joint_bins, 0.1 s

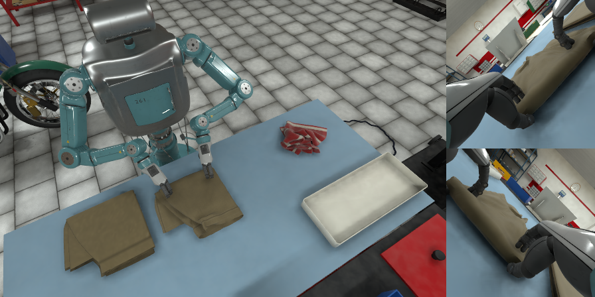R joints 34 31 -56 121 -3 -75 55, 479 -94 22, 25 4 -97, 95 17 26, 37, tips 15 18 124, 21 69 126, 4 70 125. L joints 48 38 -72 121 1 -72 68, 482 98 23, 25 -5 -97, -95 20 -26, 38, tips 15 -18 125, 21 -72 126, 4 -70 126. Torso joints 272. Base. Camera 1017 -81 956, -53 26 -81, 47 88 -2

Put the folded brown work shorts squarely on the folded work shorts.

128 128 128 127 129 129 128 76 128 128 128 128 127 128 128 127 128 128 127 128 127 128 128 128 76 128 126 128 128 129 128 128 130 127 128 128 128 128
